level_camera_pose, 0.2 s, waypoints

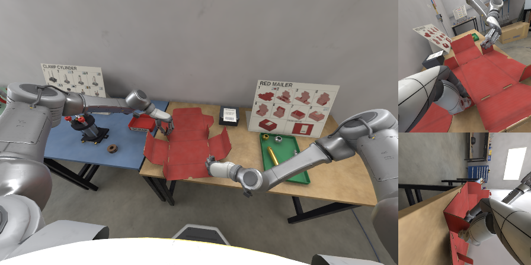R 73 620 325, -7 62 79, -100 0 -8, 0, tips 17 43 134, 25 58 135, 6 57 135, -11 55 132. L -183 605 499, 2 97 -24, -100 0 -8, 0, tips 17 -42 134, 19 -55 134, 7 -56 135, -11 -56 132. Base. Head 6 50. Camera 670, 0 77 64, 100 0 0
R518655331493562579400500492000t500500500i500500500m500500500r500500500 L454651375502597476400500492000t500500500i500500500m500500500r500500500 B500500500 E500500

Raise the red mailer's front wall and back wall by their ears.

Rt504531485i496482492m500493496r500494497 L454651375502597476400500491000t503470485i501515494m499509495r500507497
